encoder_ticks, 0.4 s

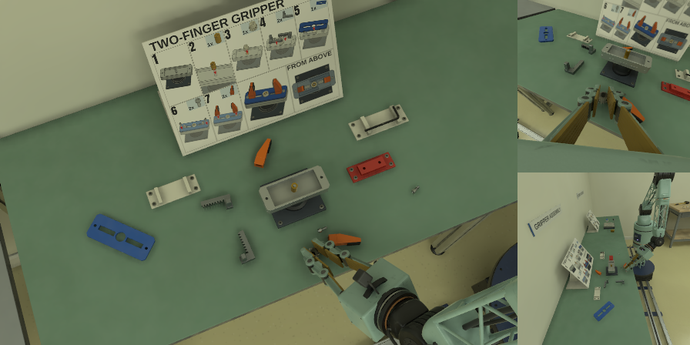R joints -48 52 115 -103 47 -16, 737 428 43, 74 -24 -63, -31 -95 0, 19. Torso joints 164. Base. Camera 680 740 1244, 20 -31 -93, -85 -52 -1
1501,2640,3361,873,2581,1866,19,164,0,0,2048

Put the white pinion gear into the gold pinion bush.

1535,2586,3356,921,2535,1778,0,164,0,0,2048
